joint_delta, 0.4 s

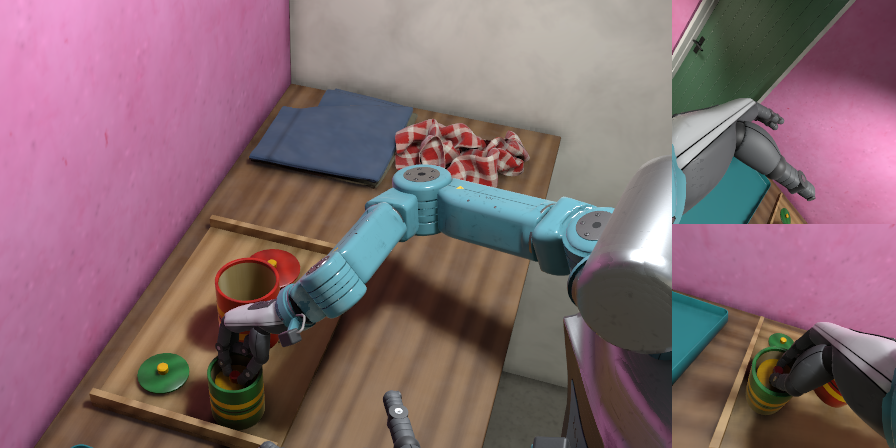R joints 83 47 -69 113 38 -88 104, 609 -208 892, 24 28 -93, 79 -61 3, 4, tips 16 34 124, 16 61 125, 7 45 63. L joints 84 49 -12 132 63 -79 124, 490 180 1281, 43 -90 -5, -90 -43 3, 96, tips 15 12 123, 21 -106 124, 4 -106 125. Torso joints 191. Base. Camera 517 633 1906, -4 -75 -66, -100 4 1

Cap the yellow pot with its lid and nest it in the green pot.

R495500498498496504501504t500498500i500503500m500500500 L500499499499499500500500 B500500500
